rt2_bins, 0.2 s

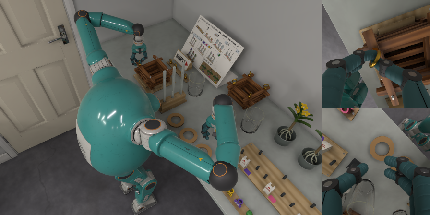R 305 -313 206, -1 -1 -100, -70 71 0, 25, tips 0 -22 146, 12 21 147, -12 20 146. L 309 386 136, 0 0 -100, 93 -37 0, 1, tips 0 0 141, 12 -6 142, -12 -31 146. Base. Camera -232 -705 1178, 34 53 -78, 85 -53 1

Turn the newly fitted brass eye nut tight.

0 128 128 128 128 128 128 204 128 128 128 128 128 128 128 128 128 127 129 128 128 127 78 255 128 128 128 128 128 128 128 128 128 128 128 128
